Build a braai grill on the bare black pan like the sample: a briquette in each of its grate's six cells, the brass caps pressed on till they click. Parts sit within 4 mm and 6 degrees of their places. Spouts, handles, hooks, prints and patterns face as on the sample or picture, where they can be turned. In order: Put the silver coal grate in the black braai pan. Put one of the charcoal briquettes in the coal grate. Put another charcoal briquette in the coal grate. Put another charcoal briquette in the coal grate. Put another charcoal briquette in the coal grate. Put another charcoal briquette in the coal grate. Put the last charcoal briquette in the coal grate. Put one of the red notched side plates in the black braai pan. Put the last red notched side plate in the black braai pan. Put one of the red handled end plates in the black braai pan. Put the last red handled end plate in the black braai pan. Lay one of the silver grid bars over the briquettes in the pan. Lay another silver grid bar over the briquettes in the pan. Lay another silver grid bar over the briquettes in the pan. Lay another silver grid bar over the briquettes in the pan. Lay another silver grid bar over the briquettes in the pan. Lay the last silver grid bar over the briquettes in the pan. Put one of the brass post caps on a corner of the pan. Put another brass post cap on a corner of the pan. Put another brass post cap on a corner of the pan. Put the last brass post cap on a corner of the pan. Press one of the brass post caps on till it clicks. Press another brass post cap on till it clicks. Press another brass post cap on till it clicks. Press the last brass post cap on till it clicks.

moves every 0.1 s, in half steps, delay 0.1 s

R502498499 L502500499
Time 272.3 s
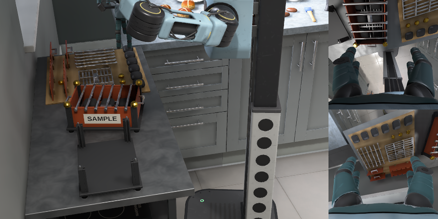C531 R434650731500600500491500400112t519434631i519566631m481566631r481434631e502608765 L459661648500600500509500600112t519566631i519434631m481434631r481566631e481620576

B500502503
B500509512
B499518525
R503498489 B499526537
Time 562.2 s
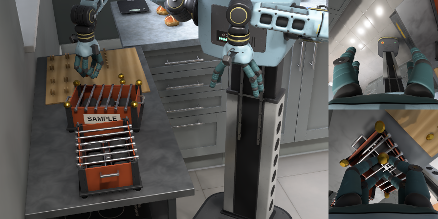C531 R428692636500600501564499577020t519482631i519518631m481506630r481494630e455622706 L543661553500600500413500549112t519566631i519434631m481434631r481566631e618619544

R587502388497470499500
R587504388497470499500
R587506388497470499500
R587510388497470499500e461648380
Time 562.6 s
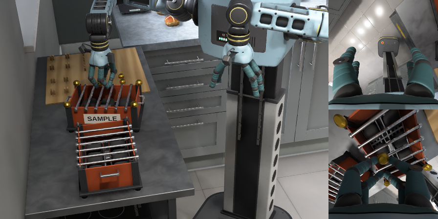C531 R440692620500600501550500586020t519482631i519518631m481506630r481494630e447634698 L543661553500600500413500549112t519566631i519434631m481434631r481566631e618619544

R587512388498470501500e477634368
R588518390500468500500e490602361
R585518394500470500500t500505499i500493498m500495498r500505498e498564369
R579520404498472501500t500503499i500495499m500497499r500502499e503534384
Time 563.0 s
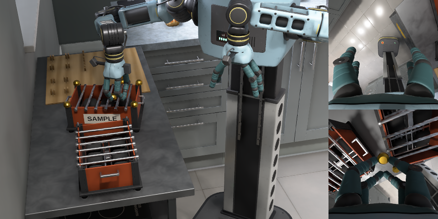C531 R455695599500600501532499595020t519482631i519518631m481506630r481494630e442659672 L543661553500600500413500549112t519566631i519434631m481434631r481566631e618619544

R562522423498478501500i500494499r500503499e506520411
R542526451498484501500t500504498i500493498m500496498
R523524475t500505499i500492498m500495498r500505498
R511516490i500491497m500494497r500506497
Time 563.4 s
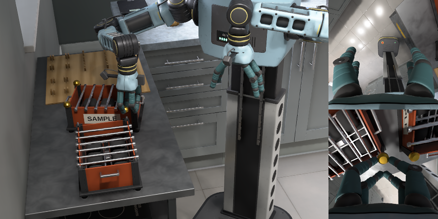C531 R463699589499600501523499597020t519482631i519518631m481507630r481494630e443661661 L544661553500600500413500549112t519566631i519434631m481434631r481566631e618619544

Rt500503499i500494498m500497499r500503499
hold
hold
hold
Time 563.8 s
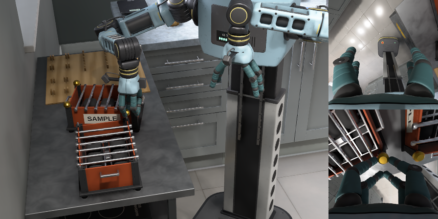C531 R464701588500600500522500598020t519482631i519518631m481507630r481494630e443662660 L543661553500600500413500549112t519566631i519434631m481434631r481566631e618619544

hold
hold
R502498504
R500498504
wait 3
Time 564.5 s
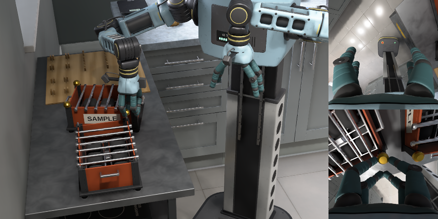C531 R464701589500600500522500598020t519482631i519518631m481507630r481494630e443662660 L543661553500600500413500549112t519566631i519434631m481434631r481566631e618619544

R503502501
R504508503
R504510503
R502510504
R502510504
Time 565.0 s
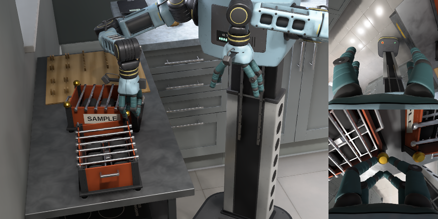C531 R464702589500600500522500598020t519482631i519518631m481507630r481494630e443662661 L543661553500600500413500549112t519566631i519434631m481434631r481566631e618619544

R501510502
R503510501
R503510501
hold
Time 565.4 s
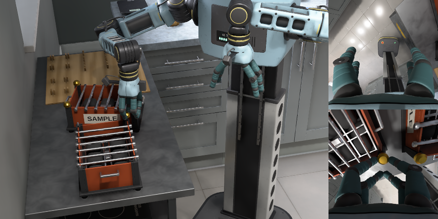C531 R464704589500600500522500598020t519482631i519518631m481507630r481494630e444663661 L544661553500600500413500549112t519566631i519434631m481434631r481566631e618619544

hold
hold
hold
Rt500502499i500497499m500498499r500502499
Rt500501500i500501500m500501500r500501500
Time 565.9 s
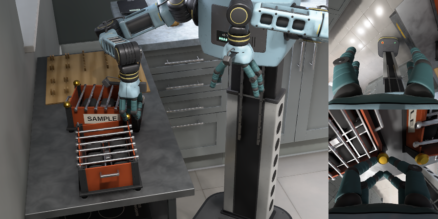C531 R464705589500600500522500598020t519481631i519518631m481507630r481494630e444663661 L544661553500600500413500549112t519566631i519434631m481434631r481566631e618619544

Rt500498500i500502500m500502500r500498500
Rt500496500i500504500m500504500r500495500
Rt500491500i500508500m500514500r500485500
Ri500506500m500515501r500484501
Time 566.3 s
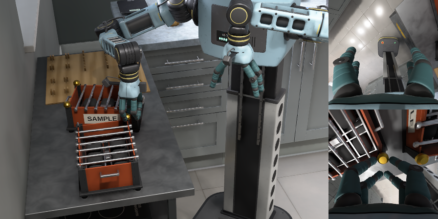C531 R464704589500600500522500598029t519477631i519522631m481512630r481489630e444663661 L544661553500600500413500549112t519566631i519434631m481434631r481566631e618619544

Rt500498500i500503500
Rt500502500m500507500
R501492502i500499500
R501482502r500498500
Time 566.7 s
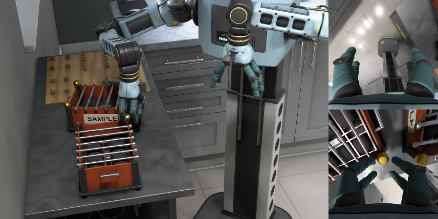C531 R464704589500600500522500598034t519475631i519525631m481524631r481477631e444663661 L543661553500600500413500549112t519566631i519434631m481434631r481566631e618619544

R501466502m500501500
R503454501
R503452501e493478490
R503458501e492474493
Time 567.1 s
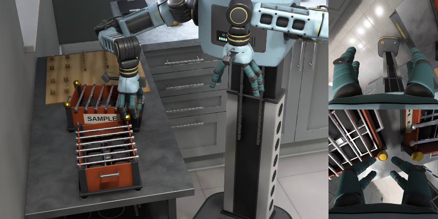C531 R464699589500600500522500598033t519476631i519525631m481524631r481476631e443662660 L543661553500600500413500549112t519566631i519434631m481434631r481566631e618619544

R502472504e494478496
R502484504
hold
hold
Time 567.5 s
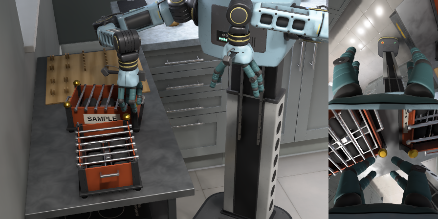C531 R464695589500600500522500598033t519476631i519525631m481524631r481475631e442658660 L544661553500600500413500549112t519566631i519434631m481434631r481566631e618619544

hold
hold
B504505496
B511513488
B519522479
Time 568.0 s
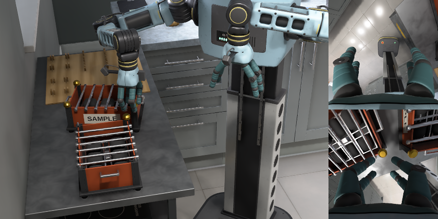C531 R464694589500600500524500597033t519476631i519525631m481524631r481475631e443658659 L543661552500600500413500550112t519566631i519434631m481434631r481566631e618619540

B526530472
B532538466
B537543461
B541546457
